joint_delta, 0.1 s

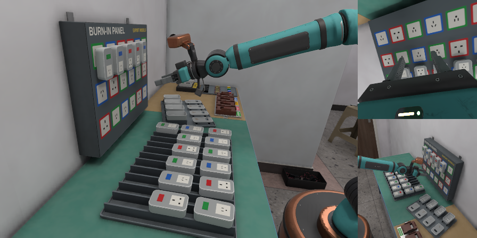R joints 30 4 107 -8 1 7, 771 -416 238, 80 -47 -37, 50 87 -3, 68. Camera 927 427 437, -24 -89 -39, -97 25 4

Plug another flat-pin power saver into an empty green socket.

R496511483579625422500
